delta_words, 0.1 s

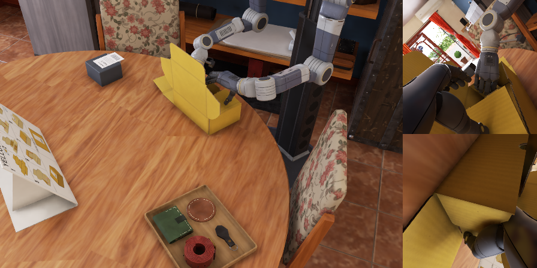R -56 1013 1325, -70 65 -30, 48 11 -87, 0, tips 16 45 119, 20 58 124, 4 59 123, -13 59 121, -28 62 109. L 84 904 1214, -44 85 29, 57 51 -65, 86, tips 16 5 124, 21 -96 126, 3 -96 125, -13 -97 121, -27 -94 107. Base. Camera 1038, 1 68 73, 100 -2 0

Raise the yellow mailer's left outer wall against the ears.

R right 2 down 11 near 1 tipnear 1 ccw 1 tipleft 2t503518491i499489495m500496498r500498499 L left 1 down 8 near 1 tipaway 1 open 5t499504499i500497499m501497500r500497500l499496498 B500500500
